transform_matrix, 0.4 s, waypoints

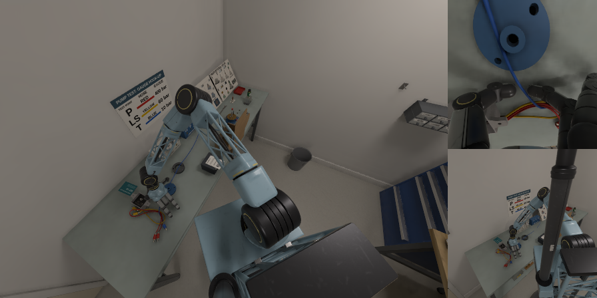R 448 436 4, -15 11 -98, -82 -56 7, 19, tips 0 -23 157, 30 123 159, 0 19 159, -30 123 158. Base. Camera 8 175 987, 56 -23 -80, -38 -93 0
matrix: 0.544 -0.825 -0.154 0.448 -0.820 -0.562 0.108 0.436 -0.175 0.068 -0.982 0.004; gripper: 0.019; thumb: 0.000 -0.023 0.157; index: 0.030 0.123 0.159; middle: 0.000 0.019 0.159; ring: -0.030 0.123 0.158
base: 0.000 0.000 0.000

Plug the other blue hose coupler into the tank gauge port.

matrix: 0.543 -0.825 -0.156 0.447 -0.821 -0.561 0.106 0.435 -0.175 0.071 -0.982 0.001; gripper: 0.013; thumb: 0.000 -0.018 0.158; index: 0.030 0.125 0.156; middle: 0.000 0.015 0.160; ring: -0.030 0.124 0.157
